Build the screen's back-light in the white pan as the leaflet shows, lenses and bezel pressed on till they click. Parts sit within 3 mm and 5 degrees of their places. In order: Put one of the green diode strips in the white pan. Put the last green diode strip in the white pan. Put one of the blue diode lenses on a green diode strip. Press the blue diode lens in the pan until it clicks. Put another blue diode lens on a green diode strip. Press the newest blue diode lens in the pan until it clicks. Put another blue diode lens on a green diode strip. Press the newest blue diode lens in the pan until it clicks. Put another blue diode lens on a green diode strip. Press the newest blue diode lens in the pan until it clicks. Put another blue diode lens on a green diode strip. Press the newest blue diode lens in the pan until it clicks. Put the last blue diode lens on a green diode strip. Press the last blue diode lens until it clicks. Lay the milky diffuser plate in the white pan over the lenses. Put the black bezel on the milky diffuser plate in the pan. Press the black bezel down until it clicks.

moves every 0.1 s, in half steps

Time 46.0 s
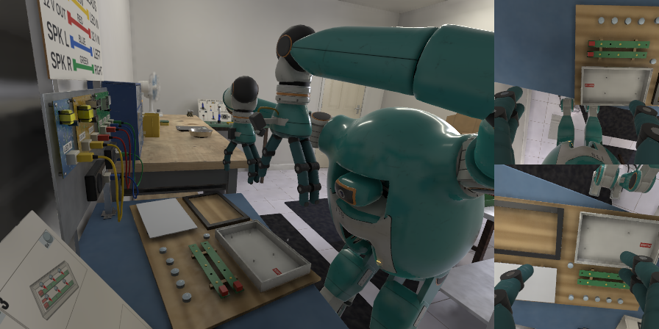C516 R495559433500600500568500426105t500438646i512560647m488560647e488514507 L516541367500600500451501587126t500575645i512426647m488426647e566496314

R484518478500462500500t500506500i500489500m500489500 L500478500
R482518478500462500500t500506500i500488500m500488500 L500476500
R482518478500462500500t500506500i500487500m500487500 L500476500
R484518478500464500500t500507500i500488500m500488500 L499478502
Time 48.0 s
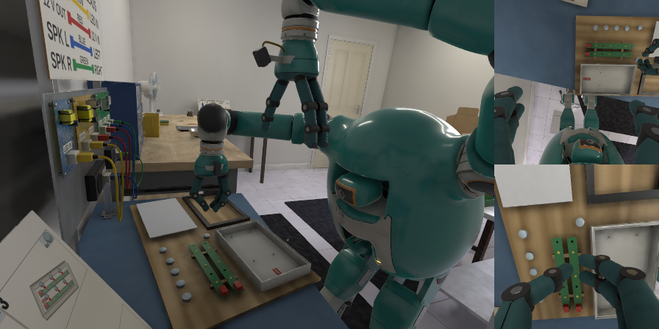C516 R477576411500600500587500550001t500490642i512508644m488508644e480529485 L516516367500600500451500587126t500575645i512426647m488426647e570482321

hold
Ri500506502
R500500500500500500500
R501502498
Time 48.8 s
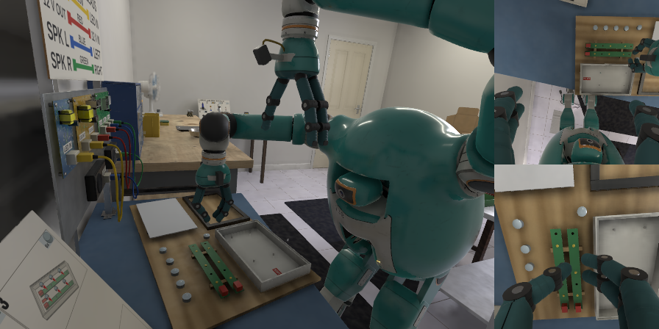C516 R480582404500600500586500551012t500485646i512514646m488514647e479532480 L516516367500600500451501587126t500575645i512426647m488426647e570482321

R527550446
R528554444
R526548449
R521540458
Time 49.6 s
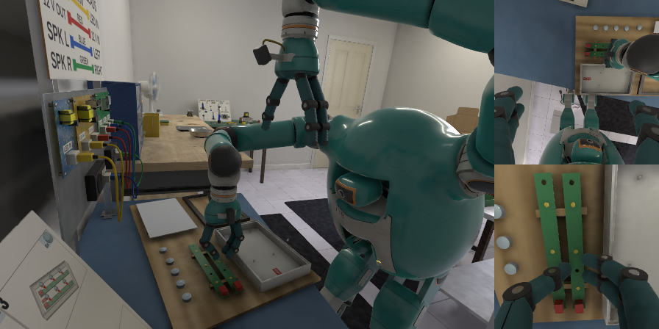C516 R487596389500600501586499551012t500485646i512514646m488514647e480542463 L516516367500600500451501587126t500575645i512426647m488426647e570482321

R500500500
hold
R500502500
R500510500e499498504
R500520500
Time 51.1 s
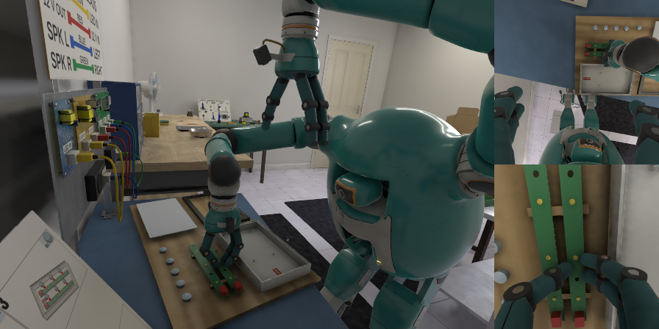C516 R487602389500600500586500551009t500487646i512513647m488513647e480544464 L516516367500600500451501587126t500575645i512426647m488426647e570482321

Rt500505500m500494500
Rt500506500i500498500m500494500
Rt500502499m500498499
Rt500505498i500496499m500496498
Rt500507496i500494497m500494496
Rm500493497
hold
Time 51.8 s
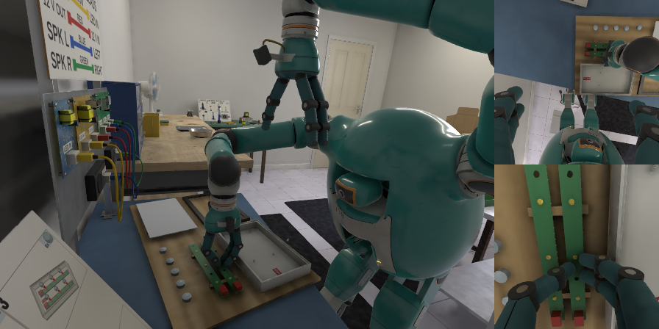C516 R487602389500600500586500551005t500489646i512511647m488511647e480544464 L516516367500600500451501587126t500575645i512426647m488426647e570482321

Ri500494498
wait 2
R500496500
R500488500
R500474500
R500464500
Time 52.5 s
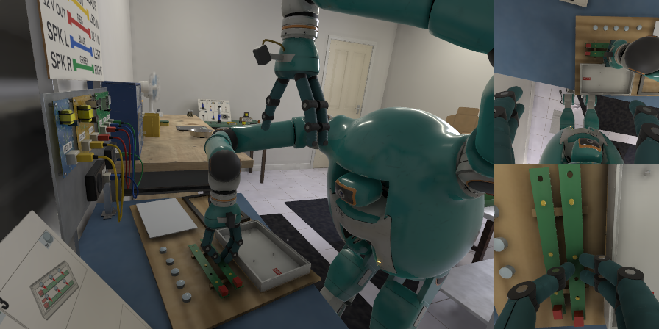C516 R487598389500600500586500551005t500489646i512511647m488511647e480543464 L516516367500600500451501587126t500575645i512426647m488426647e570482321

R512464508
R537472522
R558480535
R571492541
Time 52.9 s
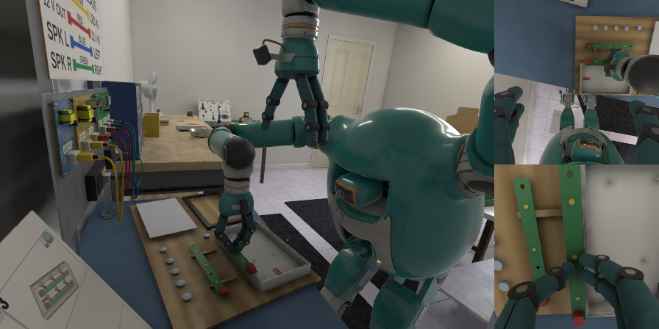C516 R496593395500600499586500551005t500489646i512511647m488511647e480540467 L516516367500600500451500587126t500575645i512426647m488426647e570482321

R578498545
R581500548
R574500544
R562500538e500498506
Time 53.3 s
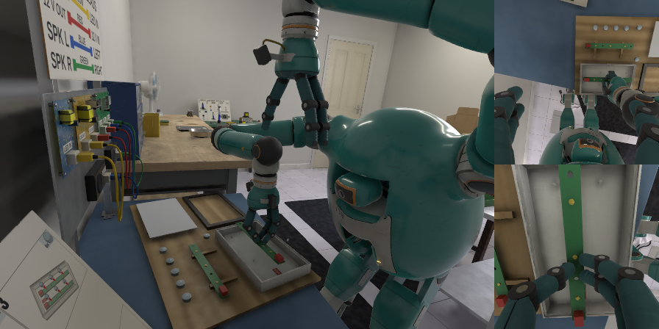C516 R513593404499600499586501551005t500489646i512511647m488511647e480542471 L516516367500600500451500587126t500575645i512426647m488426647e570482321

R549500530
R537500522
R523502513
hold
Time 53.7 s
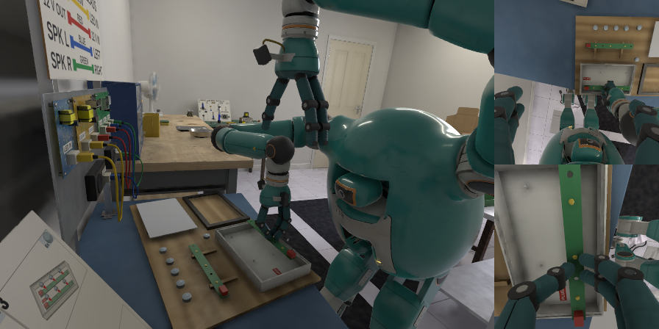C516 R519593408500600500586501551005t500489646i512511647m488511647e479542472 L516516367500600500451500587126t500575645i512426647m488426647e570482321

R502500501
hold
hold
R498518499506500495500
R496536501509500492500
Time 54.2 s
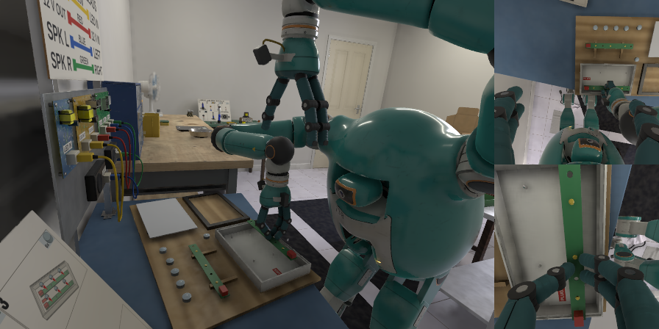C516 R520594409501600501586498551005t500489646i512511647m488511647e480543472 L516516367500600500451501587126t500575645i512426647m488426647e570482321

R497536501
R498526499
R500516500500500500500
R500512500
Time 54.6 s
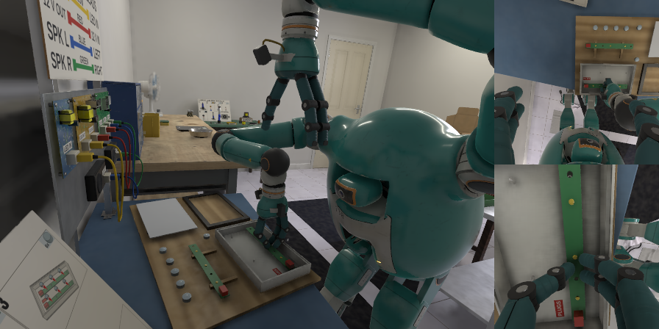C516 R519601409504600504586495551005t500489646i512511647m488511647e480546472 L516516367500600500451501587126t500575645i512426647m488426647e570482321

R500510500
R500508500
R500506500
R500506500
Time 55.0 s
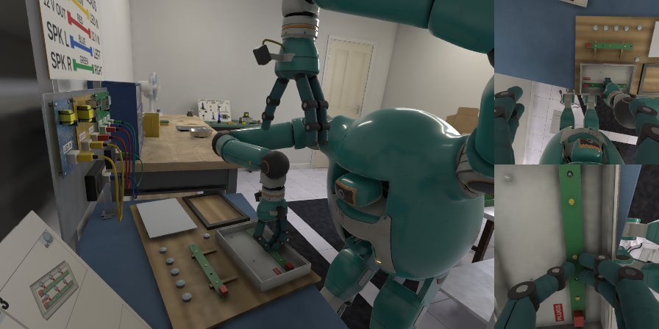C516 R519602409504600504586495551005t500489646i512511647m488511647e480547472 L516516367500600500451501587126t500575645i512426647m488426647e570482321

hold
R500502500
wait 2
Rt500507497m500494498
Rt500504498i500497498m500497498
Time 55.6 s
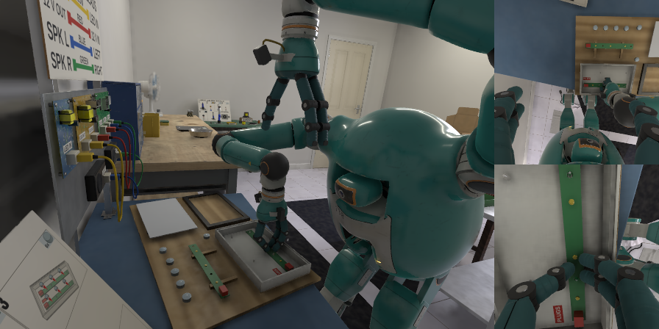C516 R519603409504600504586495551005t500489646i512511647m488511647e481548472 L516516367500600500451501587126t500575645i512426647m488426647e570482321

Rt500498499i500502499m500502499
Rt500494500i500505500m500505500
Rt500493500i500506500m500506500
hold
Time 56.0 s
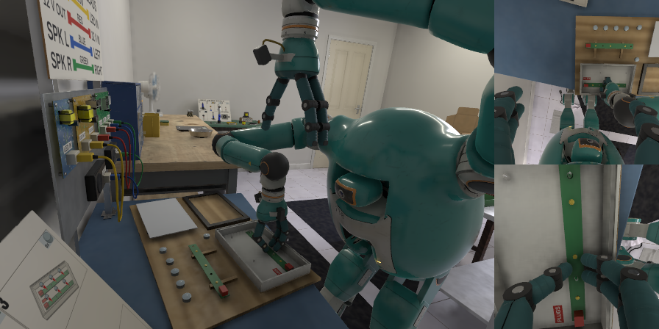C516 R519603409504600504586495551012t500485645i512514646m488514646e481548472 L516516367500600500451501587126t500575645i512426647m488426647e570482321

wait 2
Ri500502501m500503501
Ri500503501
R502500501m500503501
R502498501m500503501
R502496501
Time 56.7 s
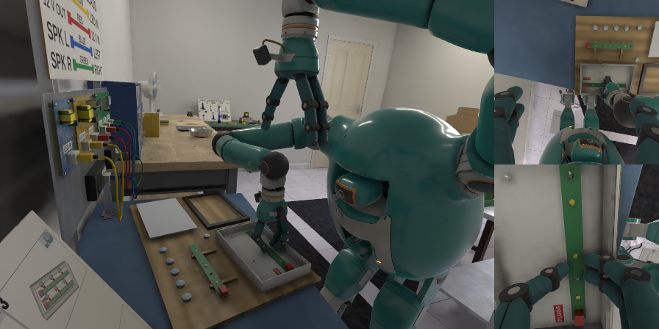C516 R519603409504600504586495551017t500482645i512517647m488516647e481547472 L516516367500600500451501587126t500575645i512426647m488426647e570482321

R500492500
R500486500
R498478499i500499500m500499500
R495472496
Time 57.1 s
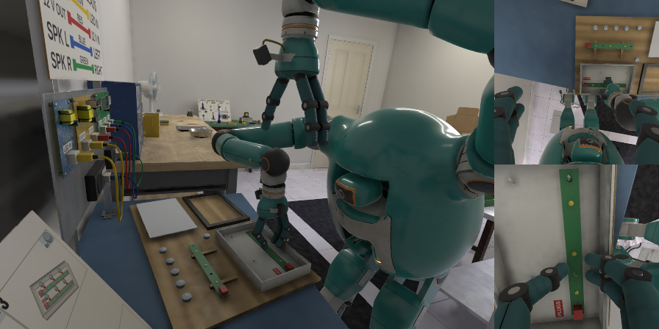C516 R519600409504600504586495551019t500482645i512518647m488518647e480546472 L516516367500600500451501587126t500575645i512426647m488426647e570482321

R481470488
R463474478499500502500
R441484467
R426494456497500501500
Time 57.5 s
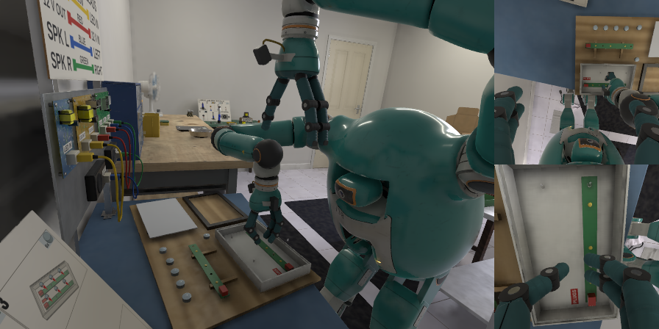C516 R512594404503600504586496551018t500482645i512517647m488517647e480542471 L516516367500600500451501587126t500575645i512426647m488426647e570482321

R419500452497500503500
R419500452
R419500452497500503500
R421502452
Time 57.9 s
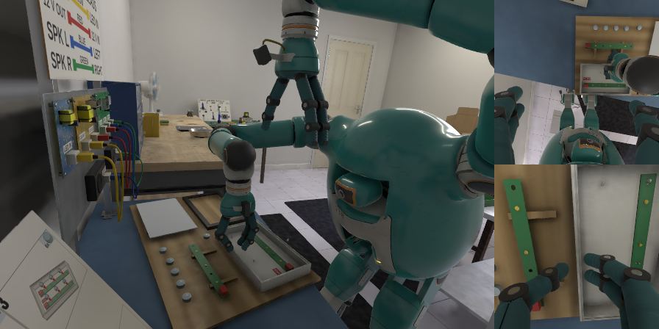C516 R494594393502600502586497551018t500482645i512517647m488517647e480541466 L516516367500600500451501587126t500575645i512426647m488426647e570482321

R431504460497500503500
R443506468
R460510475
R474512483
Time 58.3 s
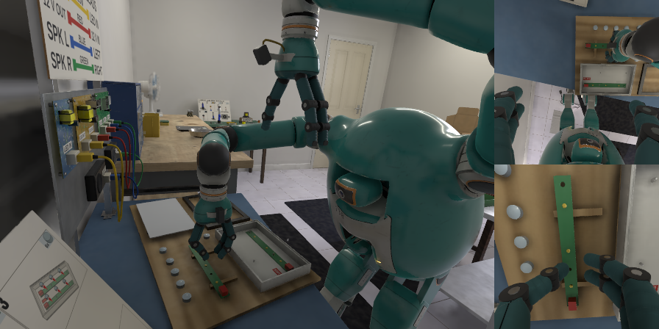C516 R481595386501600501586498551018t500482645i512517647m488517647e480541460 L516516367500600500451501587126t500575645i512426647m488426647e570482321

R486510491
hold
R500500500499502502500
hold
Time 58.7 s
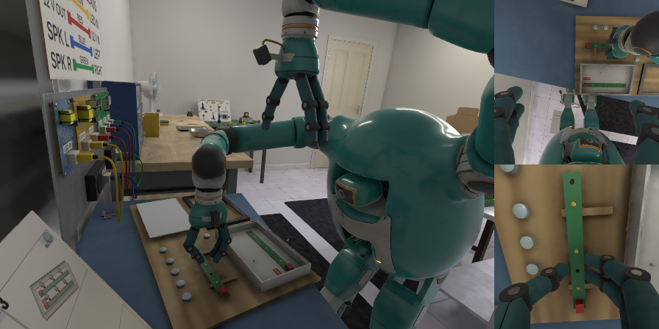C516 R480597385501600501586499551018t500482645i512517647m488517647e480542460 L516516367500600500451501587126t500575645i512426647m488426647e570482321

R500500500499500502500
hold
R499502502t500503500i500497500m500497500
R501510503t500503499i500497499m500496499e499498502
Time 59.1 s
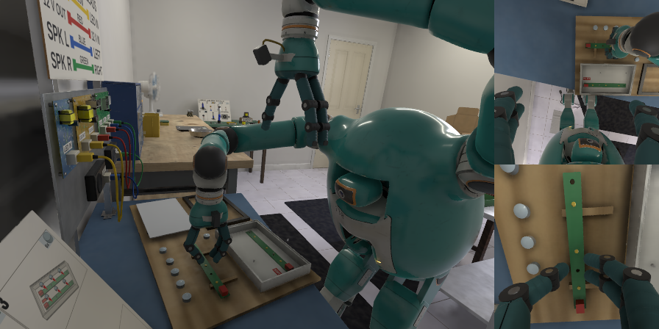C516 R480597385500600500586500551017t500482645i512516647m488516647e480542460 L516516367500600500451501587126t500575645i512426647m488426647e570482321

R502520501t500502500i500498500m500498500
R500522500t500502499i500497499m500497499
R500520500t500500501i500499500m500500501
R500516500m500501500
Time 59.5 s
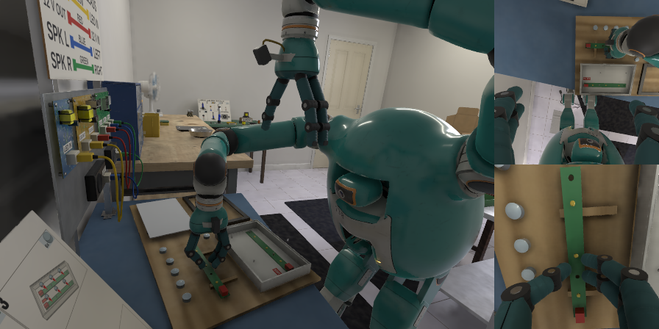C516 R480601385500600500586500551011t500485645i512513646m488513647e481543460 L516516367500600500451501587126t500575645i512426647m488426647e570482321

R500510500i500501500m500501500
R500506500
R500502500
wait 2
Rt500506499i500496500m500495500
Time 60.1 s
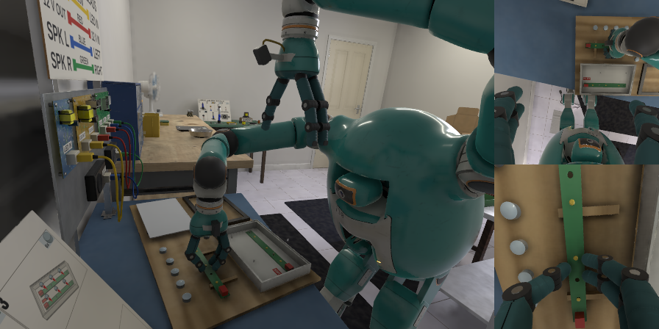C516 R480602385500600500586500551013t500484646i512514646m488514646e481544460 L516516367500600500451501587126t500575645i512426647m488426647e570482321

Rt500501499
Ri500496500
Rt500499500i500495500m500494500
Ri500496500m500495500
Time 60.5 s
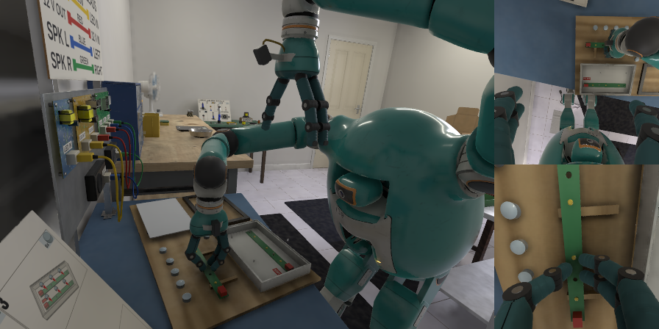C516 R480602385500600500586500551007t500486645i512510646m488510647e481544460 L516516367500600500451501587126t500575645i512426647m488426647e570482321

Rt500499500i500495500m500495500
Ri500498500m500498499
Rt500504499i500498499m500497499
Rt500508498i500497498m500495498
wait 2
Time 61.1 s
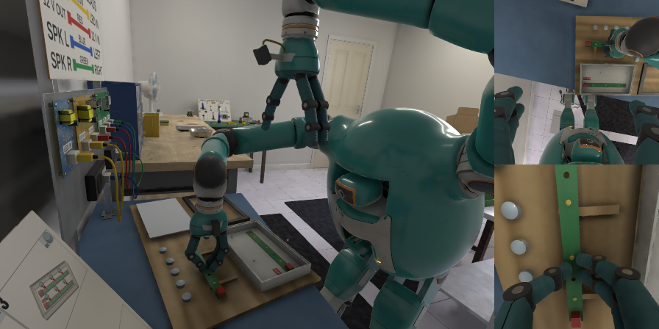C516 R480602385500600500586500551005t500486646i512508646m488507647e481544460 L516516367500600500451501587126t500575645i512426647m488426647e570482321

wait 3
R500496500
R500486500
R500472500
R502462501
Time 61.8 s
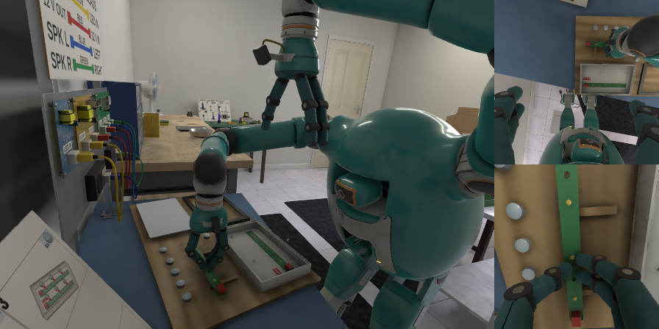C516 R480599385500600500586500551005t500486646i512508646m488507647e480542460 L516516367500600500451501587126t500575645i512426647m488426647e570482321

R516464509
R543472524
R565484539
R578494547
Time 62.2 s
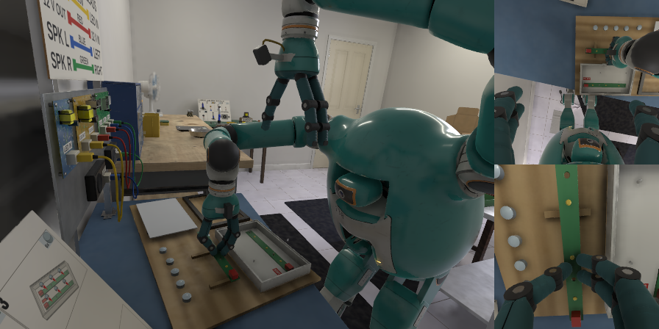C516 R488593390499600500586501551005t500486646i512508646m488507647e480540464 L516516367500600500451500587126t500575645i512426647m488426647e570482321

R579500548501500498500
R569500542e499498525
R553500533
R539500523
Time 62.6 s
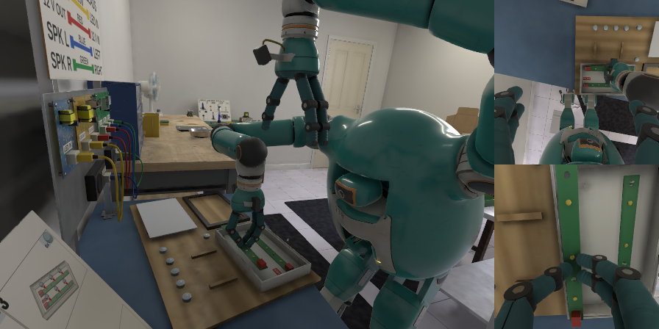C516 R502593399499600500586501551005t500486646i512508646m488507647e479540470 L516516367500600500451500587126t500575645i512426647m488426647e570482321

R525502514
hold
R502500501
hold
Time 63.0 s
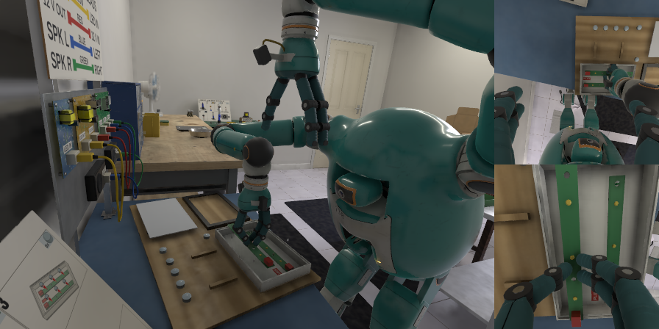C516 R506593401500600500586500551005t500486646i512508646m488507647e479541471 L516516367500600500451500587126t500575645i512426647m488426647e570482321

hold
R504518501500498500500
R505536504502498501500
R505536504
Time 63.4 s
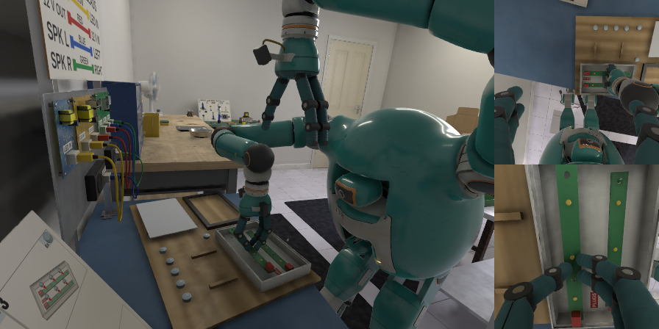C516 R506598401500600501586500552005t500486646i512508646m488507647e480543471 L516516367500600500451501587126t500575645i512426647m488426647e570482321

R502524501
R501516498
R500512500
R500510500
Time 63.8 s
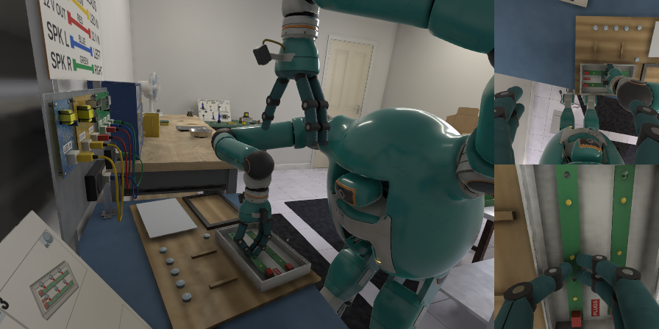C516 R507601401500600501586500552005t500486646i512508646m488507647e480545471 L516516367500600500451501587126t500575645i512426647m488426647e570482321

R500508500
R500508500
R500506500
R500504500
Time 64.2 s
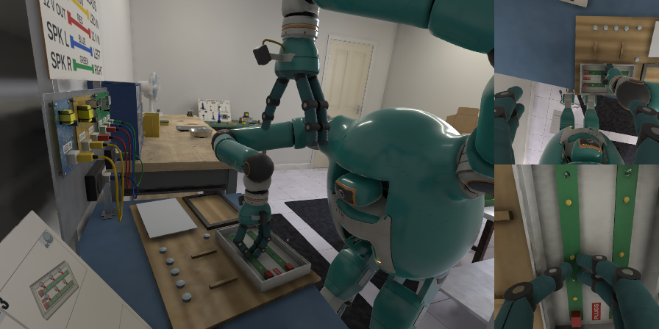C516 R506603401500600501586500552005t500486646i512508646m488507647e480546471 L516516367500600500451501587126t500575645i512426647m488426647e570482321

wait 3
Rt500505498i500497499m500496498
Rt500500499i500503500m500503499
Rt500495499i500510500m500510499
Rt500493500i500512500m500512500
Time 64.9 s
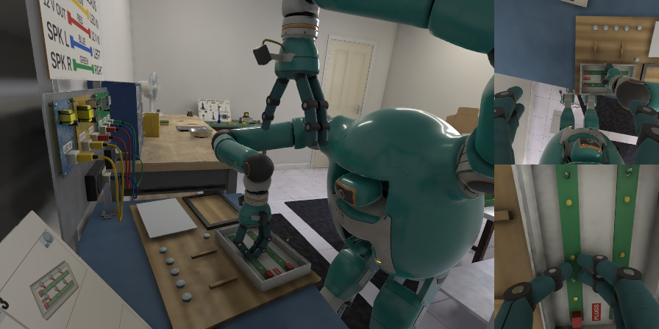C516 R506603401500600501586500552008t500485645i512510646m488510646e480546471 L516516367500600500451501587126t500575645i512426647m488426647e570482321

hold
hold
hold
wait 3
R500498500
